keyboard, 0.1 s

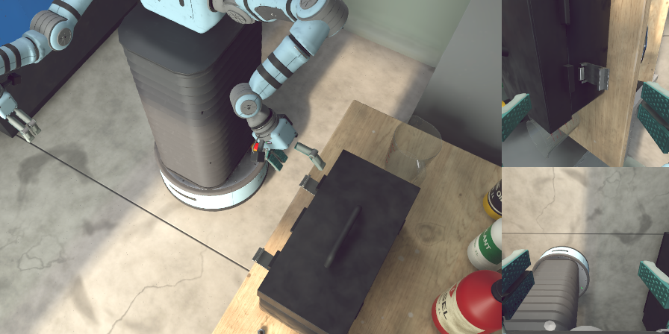R -643 1130 718, 0 100 0, -86 0 51, 120. L 118 1046 548, 58 77 -29, -65 64 40, 120. Camera 1206, 0 89 46, 100 0 0

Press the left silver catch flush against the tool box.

L> d10 f8 s5 k2 l3
